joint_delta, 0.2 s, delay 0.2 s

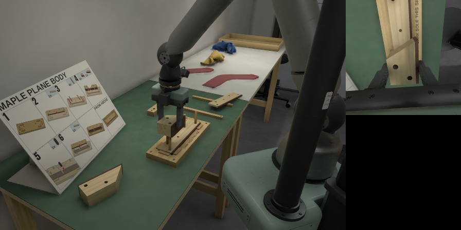R joints -41 19 4 122 -2 38 -87, 336 290 929, 0 0 -100, -74 -68 0, 57. Torso joints 516. Camera -396 527 1365, 83 -28 -47, -32 -95 1

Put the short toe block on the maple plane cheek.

R499508500503498490502490
